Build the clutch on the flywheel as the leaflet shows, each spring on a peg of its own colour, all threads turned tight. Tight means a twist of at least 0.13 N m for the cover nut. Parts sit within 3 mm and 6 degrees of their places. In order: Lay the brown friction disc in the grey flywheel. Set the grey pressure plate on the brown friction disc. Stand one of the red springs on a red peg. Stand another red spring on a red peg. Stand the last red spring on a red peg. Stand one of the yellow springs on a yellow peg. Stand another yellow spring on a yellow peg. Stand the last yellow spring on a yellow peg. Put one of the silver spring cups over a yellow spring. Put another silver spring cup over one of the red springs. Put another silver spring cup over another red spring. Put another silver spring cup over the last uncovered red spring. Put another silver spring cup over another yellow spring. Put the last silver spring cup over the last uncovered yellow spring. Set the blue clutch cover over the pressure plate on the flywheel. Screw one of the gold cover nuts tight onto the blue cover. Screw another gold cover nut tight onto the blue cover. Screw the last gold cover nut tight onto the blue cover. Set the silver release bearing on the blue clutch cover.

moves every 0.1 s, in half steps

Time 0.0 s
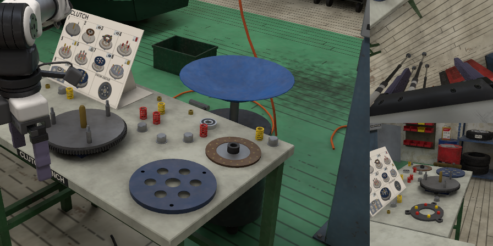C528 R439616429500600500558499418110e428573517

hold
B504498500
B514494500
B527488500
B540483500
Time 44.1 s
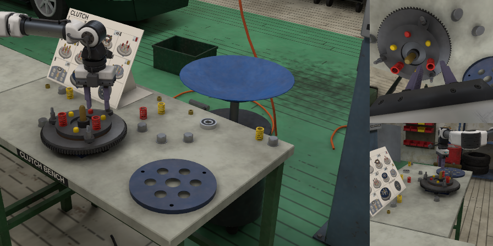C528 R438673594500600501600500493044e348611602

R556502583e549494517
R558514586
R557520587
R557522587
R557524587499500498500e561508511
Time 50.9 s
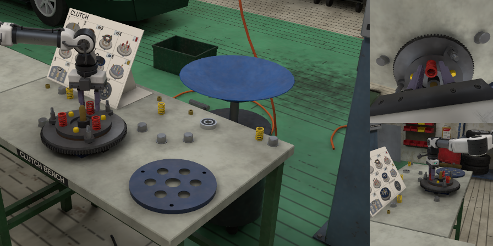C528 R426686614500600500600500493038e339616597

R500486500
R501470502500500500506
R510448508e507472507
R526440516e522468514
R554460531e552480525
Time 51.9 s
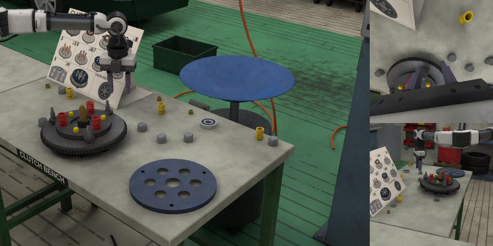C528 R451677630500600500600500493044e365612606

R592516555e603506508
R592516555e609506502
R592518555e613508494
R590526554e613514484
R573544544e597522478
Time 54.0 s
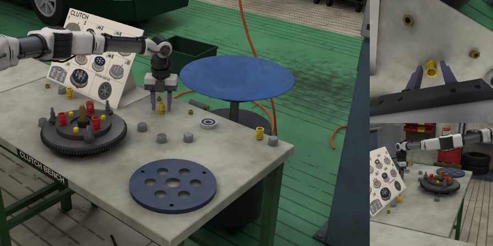C528 R482703649500600500600500493044e408625600

hold
R500500500500500500472
hold
hold
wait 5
R500486500
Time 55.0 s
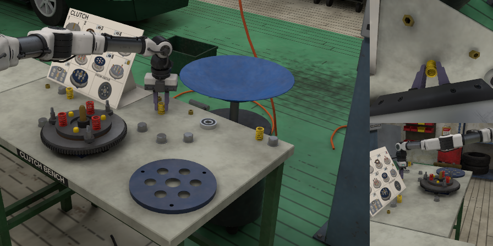C528 R482703649500600500600500493025e408625600

R498472497
R481456479
R462446460e421472526
R445446446e401470526
R435452436e399474520
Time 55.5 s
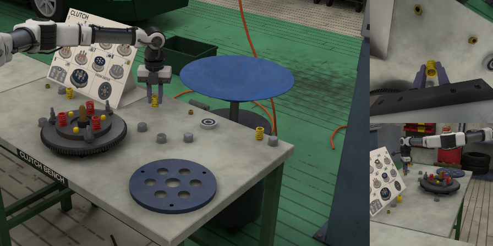C528 R476692641500600501600500493025e394620605

R432456431e402476513
R430458429e407478507
R430458429e412482501
R430458429e417478497
R430458429e422476494
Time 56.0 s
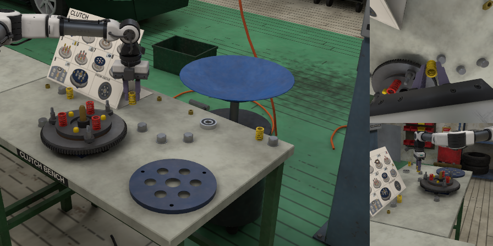C528 R458680623501600501600499493025e369614606

R432460428e424482490
R432456428e429480486
R430456429e430478483
R430460429e430478481
R430462429e428482477
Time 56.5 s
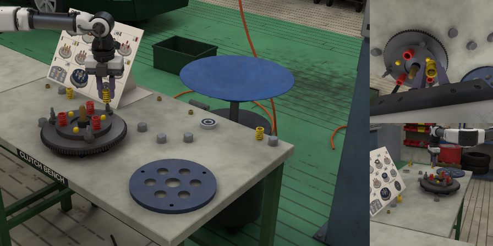C528 R440670604500600501600500493025e350608603

R429464427e430480473
R428472426
R430492429
R438520436
R461554459
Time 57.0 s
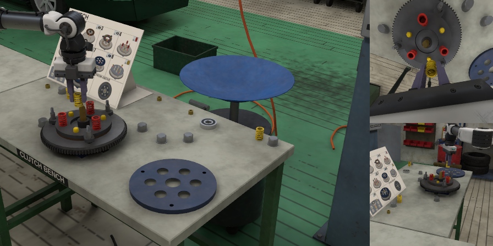C528 R422666585500600501600500493025e333607595

R486574483e489534491
R500566497e502530499
R501542502e500516500
R500518500
R500504500
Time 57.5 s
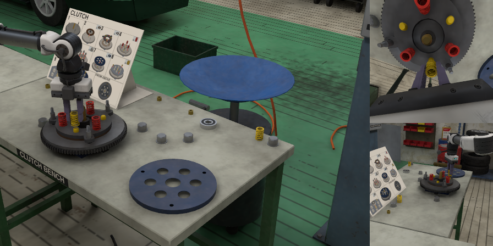C528 R421680583500600500600500493025e331613593

hold
hold
R500500500
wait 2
R500508503
R498516504
R498522501
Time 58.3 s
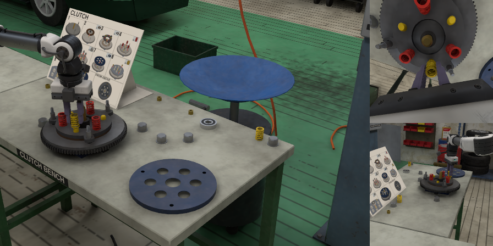C528 R420682584500600500600500493025e331614593

R500524500
R500522500
R500518500500500500513
hold
R500504500
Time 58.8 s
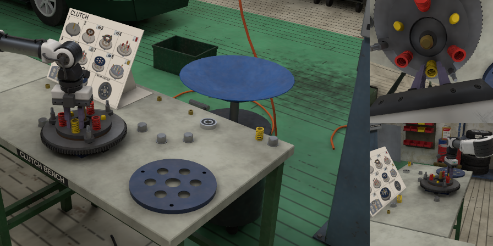C528 R420686584500600500600500493034e332617593

hold
hold
hold
R500484500
R500466500500500500506
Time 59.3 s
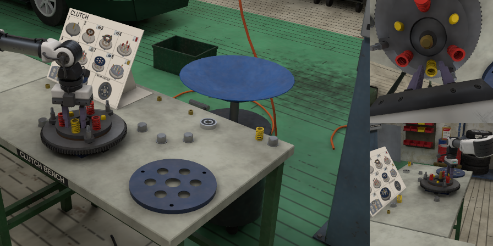C528 R420684584500600500600500493038e331616593

R500440500
R497422507e493460500
R491430536e481456494
R482452569
R474480592
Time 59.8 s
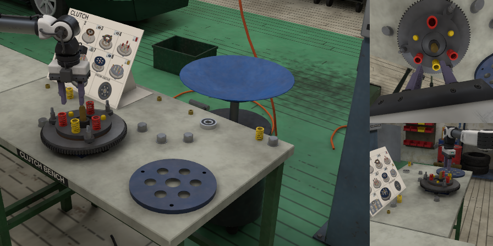C528 R418669593500600500600500493044e328608592

R473502600
R473516604e486504490
R473522604e495502496
R472524603e496506498
R472524603e504512502
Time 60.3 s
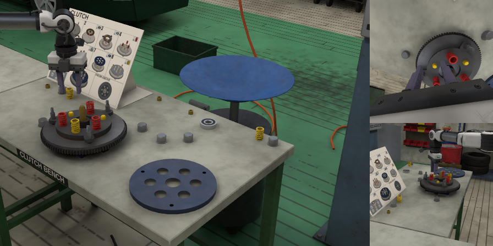C528 R410673621500600500600500493044e325609590

R472524603e509512506
R472524603e514512510
R474524602e523510515
R475522603e527506518
R472524603e530508518
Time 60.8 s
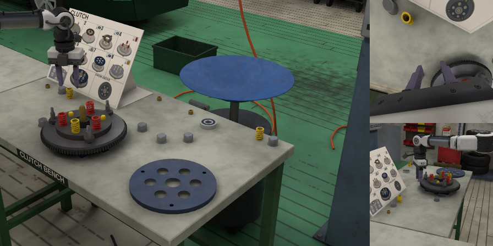C528 R402679648500600500600500493044e330611593

R474524602502500499500e537512521
R475524603e547516525
R474526602e553514526
R476538591e553518524
R481546574
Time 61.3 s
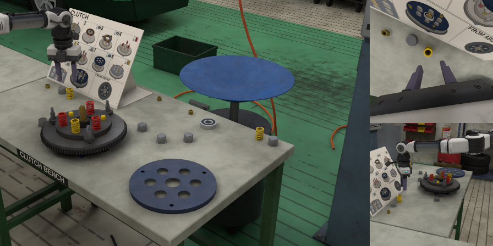C528 R394687673501600499600499493044e343615599

R491544543
R499534516
R501520502
hold
hold
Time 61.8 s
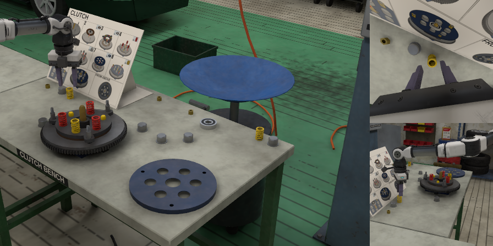C528 R394693677500600500600500493044e348619601

R502500499
hold
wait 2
R501508502
R504518502
R504534502
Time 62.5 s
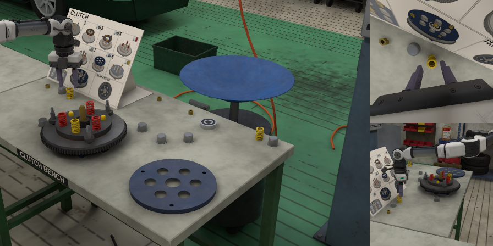C528 R394695677500600500600500493044e348620601

R503542500
R501536502
R501524502
R500512500
hold
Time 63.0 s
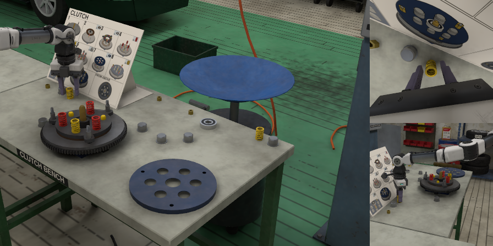C528 R395703677500600500600500493044e351625601

R500500500
R500500500500500500472
hold
hold
hold
hold
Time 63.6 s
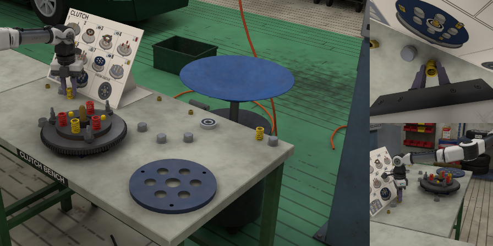C528 R394703677500600500600500493025e351625601

hold
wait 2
R500486500e501488504
R502472496e491478501
R506458474
R511456446
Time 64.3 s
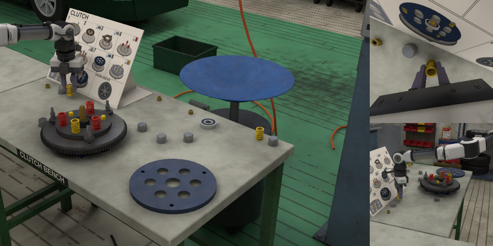C528 R395698675500600500600500493025e348621600

R515456424
R520462407e442478477
R521468402e446480475
R523470401e455480478
R523470401
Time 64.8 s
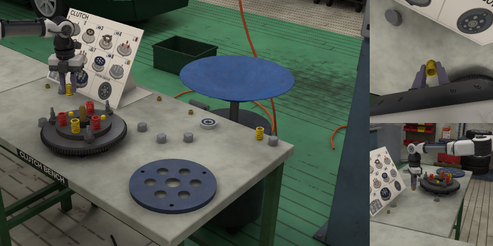C528 R401688652500600501600500493025e333616594

R523470401
R521470402
R522470403e478486486
R523470401e482484488
R523470401e486488490
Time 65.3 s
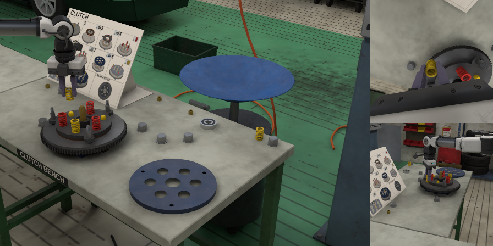C528 R407680626500600501600500493025e325612589

R522474406e494490495
R520484417
R512502448
R505516479
R500516497
